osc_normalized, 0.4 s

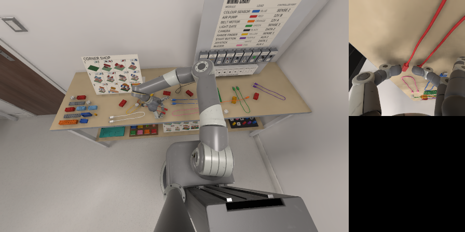R 479 213 14, -3 -45 -89, 98 -21 7, 23, tips 0 -24 158, 30 123 159, 0 22 160, -30 125 157. Base. Head -4 62. Camera 4 152 825, 47 -3 -88, -7 -100 0

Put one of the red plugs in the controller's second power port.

[-0.006, -0.023, -0.050, 0.000, 0.000, 0.000, 0.70, 0.000, 0.000, 0.000, 0.000, -0.007, 0.007, 0.000, 0.000, 0.000, 0.000, 0.000, 0.000, 0.000, 0.000, 0.000, 0.000, 0.000]
